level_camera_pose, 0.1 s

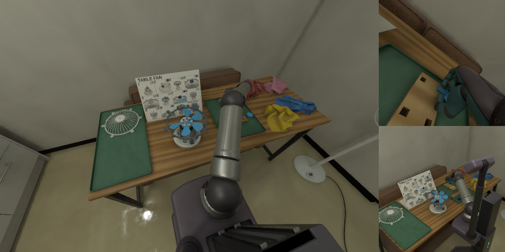R 310 679 808, -2 100 7, -26 -7 96, 10, tips 17 29 107, 17 65 108, 6 44 74, -10 40 66, -21 39 60. Base. Camera 706, 0 79 61, 100 0 0
R578670452498600507474493596010t500500500i500500500m500500500r500500500l500500500 B500500500

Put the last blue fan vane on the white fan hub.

R577670452498600507474493596010l500500499
